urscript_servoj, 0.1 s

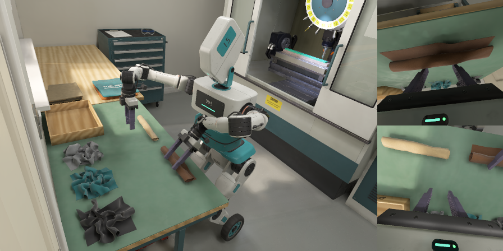R joints 105 42 -86 90 -78 103 -119, 487 -222 133, 0 1 -100, 19 98 1, 51. L joints 112 20 -117 138 47 -78 117, 418 45 29, 67 -13 -73, 19 98 0, 79. Torso joints 229. Base. Camera 1052 808 837, -59 -62 -51, -75 65 8
servoj([1.8275, 0.7339, -1.5004, 1.5786, -1.3700, 1.8045, -2.0750]) # right
rq_move(154) # right
servoj([1.9515, 0.3577, -2.0355, 2.4078, 0.8251, -1.3528, 2.0411]) # left
rq_move(98) # left
set_torso([0.229])
set_base([0.000, 0.000, 0.0000])

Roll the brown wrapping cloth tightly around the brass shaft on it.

servoj([1.8284, 0.7335, -1.5001, 1.5778, -1.3697, 1.8053, -2.0751]) # right
servoj([1.9693, 0.3549, -2.0189, 2.4509, 0.8506, -1.3799, 2.0659]) # left
set_base([0.000, 0.000, 0.0001])
